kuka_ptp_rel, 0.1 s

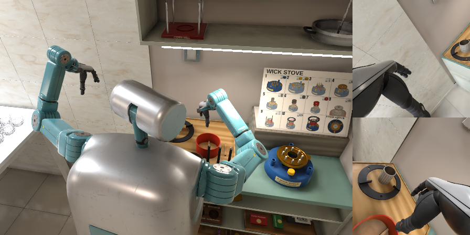R joints 71 22 -48 91 50 -83 17, 593 -80 155, -1 -1 -100, 84 54 -1, 52, tips 15 1 125, 15 92 125, 6 44 74. L joints 68 67 -2 107 73 -116 18, 432 449 356, 0 0 -100, -100 0 0, 96, tips 15 12 123, 21 -106 124, 4 -106 125. Torso joints 271. Base. Camera -368 -271 940, 74 26 -62, 32 -95 -2

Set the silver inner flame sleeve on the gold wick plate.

R: PTP_REL {A1 0.95, A2 -3.63, A3 -1.20, A4 -3.78, A5 -1.25, A6 0.98, A7 -0.12}
